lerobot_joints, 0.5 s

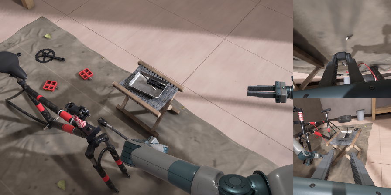R joints 25 23 -13 101 -94 66 -28, 649 -87 435, 33 91 -26, 85 -41 -33, 45. L joints 57 46 -121 82 5 -64 -39, 599 523 75, 57 52 -63, -68 73 -1, 23. Torso joints 191. Camera -166 537 1596, 58 -7 -81, -11 -99 1
{"right_j1.pos": 25.1, "right_j2.pos": 23.2, "right_j3.pos": -13.0, "right_j4.pos": 101.0, "right_j5.pos": -94.2, "right_j6.pos": 66.4, "right_j7.pos": -28.0, "right_grip.pos": 35, "left_j1.pos": 57.2, "left_j2.pos": 45.7, "left_j3.pos": -121.3, "left_j4.pos": 81.7, "left_j5.pos": 5.0, "left_j6.pos": -63.6, "left_j7.pos": -39.1, "left_grip.pos": 18, "t1.pos": 190.6}

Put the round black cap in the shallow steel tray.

{"right_j1.pos": 25.2, "right_j2.pos": 23.2, "right_j3.pos": -13.0, "right_j4.pos": 101.0, "right_j5.pos": -94.2, "right_j6.pos": 66.4, "right_j7.pos": -28.0, "right_grip.pos": 35, "left_j1.pos": 58.2, "left_j2.pos": 45.7, "left_j3.pos": -121.3, "left_j4.pos": 80.4, "left_j5.pos": 7.4, "left_j6.pos": -62.1, "left_j7.pos": -40.0, "left_grip.pos": 0, "t1.pos": 190.7}
